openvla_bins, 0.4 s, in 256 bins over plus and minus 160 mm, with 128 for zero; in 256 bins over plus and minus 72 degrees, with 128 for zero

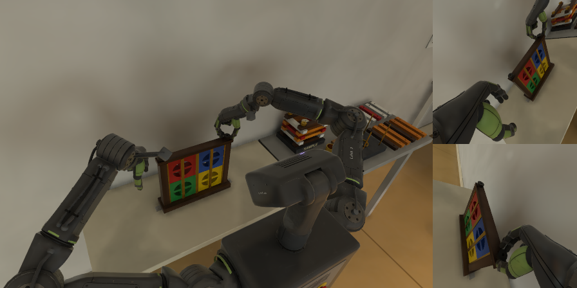R 40 -35 1102, -6 75 66, -96 -22 17, 24, tips 15 27 125, 24 67 125, 6 66 125, -10 40 66, -21 39 60. L -216 94 832, -4 75 66, 7 66 -75, 53, tips 15 -13 124, 23 -80 125, 6 -81 126, -10 -40 66, -21 -39 60. Base. Camera 1736, 5 -75 -66

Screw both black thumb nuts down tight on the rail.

128 128 128 128 129 129 51 128 126 128 128 123 128 128 125 128 128 128 128 128 128 128 128 128 128 128 128 128 140 128 128 128 128 128 128 128 128 128 128 128 128 128 128 128 128 128 128
